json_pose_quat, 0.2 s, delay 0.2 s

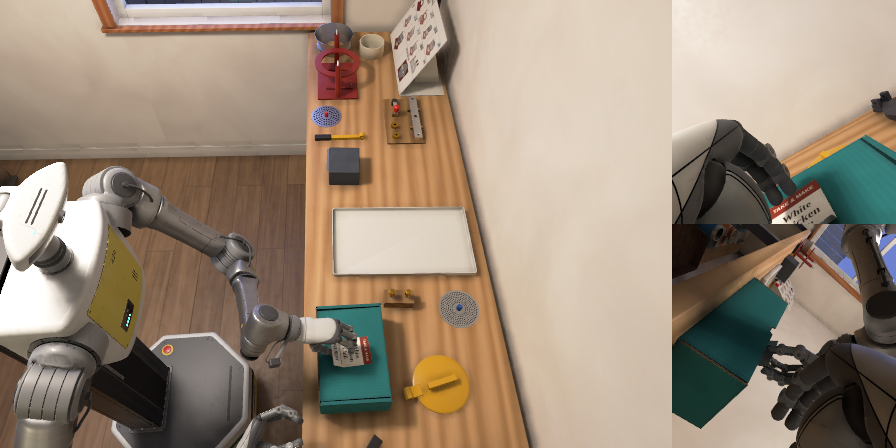R 506 -295 1002, 100 -4 7, 3 100 9, 29, tips 15 28 134, 24 73 135, 7 73 135, -12 75 132. L 627 -106 1000, 44 -10 -89, -90 -3 -44, 38, tips 14 -20 133, 24 -74 135, 7 -74 135, -12 -71 131. Base. Camera 583 -502 2194, 4 55 -83, 100 -7 0
{"right": {"position": [0.506, -0.295, 1.002], "rotation": [0.732, 0.043, 0.680, 0.020], "gripper": 0.029, "thumb": [0.015, 0.028, 0.134], "index": [0.024, 0.073, 0.135], "middle": [0.007, 0.073, 0.135], "ring": [-0.012, 0.075, 0.132]}, "left": {"position": [0.627, -0.106, 1.000], "rotation": [0.122, -0.691, 0.686, -0.195], "gripper": 0.038, "thumb": [0.014, -0.020, 0.133], "index": [0.024, -0.074, 0.135], "middle": [0.007, -0.074, 0.135], "ring": [-0.012, -0.071, 0.131]}, "base": [0.000, 0.000, 0.000]}

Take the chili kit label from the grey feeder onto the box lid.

{"right": {"index": [0.025, 0.073, 0.135]}, "left": {"position": [0.639, -0.106, 0.996], "rotation": [0.027, -0.701, 0.705, -0.100], "gripper": 0.074, "thumb": [0.010, 0.003, 0.131], "index": [0.024, -0.089, 0.136], "middle": [0.007, -0.089, 0.135], "ring": [-0.012, -0.089, 0.131]}}
